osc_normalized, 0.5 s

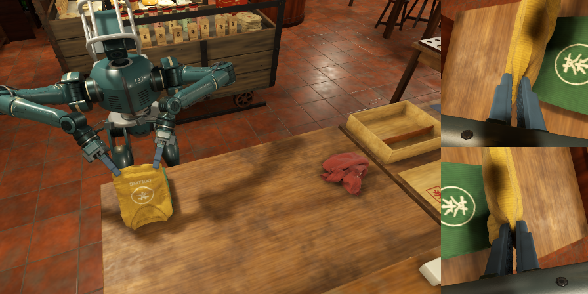R 565 -74 1007, 57 44 -70, 78 -1 63, 6. L 570 54 1003, 57 -44 -70, -78 -1 -63, 8. Base. Camera 1263 74 1691, -70 21 -68, 31 95 -2

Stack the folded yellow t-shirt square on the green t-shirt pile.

[-0.057, 0.003, -0.082, 0.001, -0.030, -0.001, 0.92, -0.055, 0.004, -0.080, -0.002, -0.028, -0.001, 0.90, 0.000, 0.000, 0.000]
